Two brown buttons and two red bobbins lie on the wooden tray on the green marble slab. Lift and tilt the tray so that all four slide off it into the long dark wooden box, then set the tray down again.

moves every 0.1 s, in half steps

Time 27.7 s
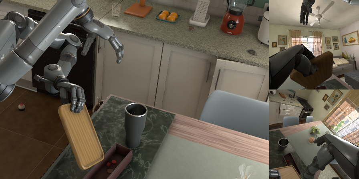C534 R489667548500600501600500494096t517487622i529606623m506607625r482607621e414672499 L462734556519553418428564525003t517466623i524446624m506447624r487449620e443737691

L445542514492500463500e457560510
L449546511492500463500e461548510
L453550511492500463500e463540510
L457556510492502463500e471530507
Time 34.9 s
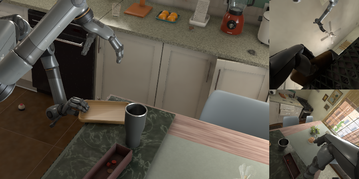C534 R489667548500600501600500494096t517487622i529606624m506607625r482607621e414672499 L467805647592500462505599513003t517465623i524445624m506447624r487450620e408756711

hold
L500498500502500500500t503474490i499518492m500504499r500503498
L500496500t501494498i500504498m500501499r500501500
L500496500t500501500i500499500m500499500r500499500
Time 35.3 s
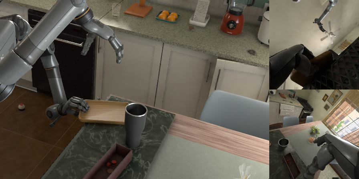C534 R488667548500600501600500494096t517487622i529606624m506607625r482607621e414672499 L467804647592500462505599513005t517467623i524444625m506446624r487449621e408755712

Lt500501500i500499500m500498500r500498500
Lt500501500i500499500m500498500r500498500
L500498500500500500500t500501500i500498500m500497500r500497500
L498498498498500502500t500505499i501493499m500492500r499491500
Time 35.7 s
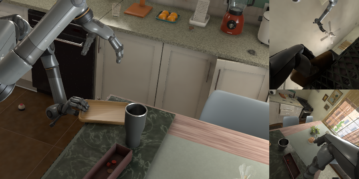C534 R488667548500600501600500494096t517487622i529606624m506607625r482607621e414672499 L467804647592500462505599513010t517470624i524442625m506443624r487446620e408755712

L498500498499500506500t500511500i501487500m500487501r499483500
L494500499497498510500t500513499i501486500m500485500r499486500
L490498499493498515500t500507500m500490500r499489501
L484496502492498521500t500501500r499494501
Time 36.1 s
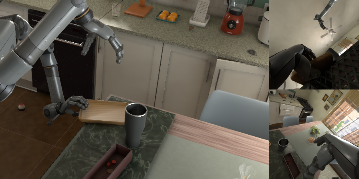C534 R488667548500600501600500494096t517487622i529606624m506607625r482607621e414672499 L466804646592508463495599510037t517481623i526427624m506428624r485429621e406754714

L478494500493500525500
L476492500499500528500
L478488500507498527500
L480484500511500527500
